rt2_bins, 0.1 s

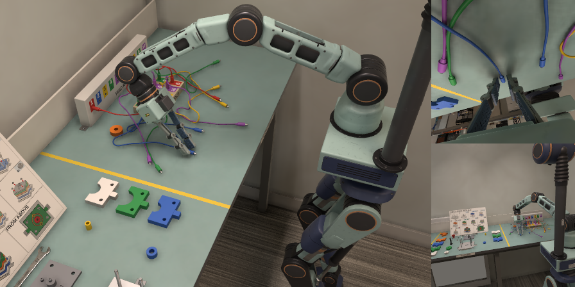R 489 196 956, -62 6 -79, -11 -99 1, 22. Base. Camera 26 1138 1928, 27 -69 -68, -93 -36 0

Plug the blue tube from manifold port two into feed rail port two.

0 128 128 127 128 128 128 214 128 128 128
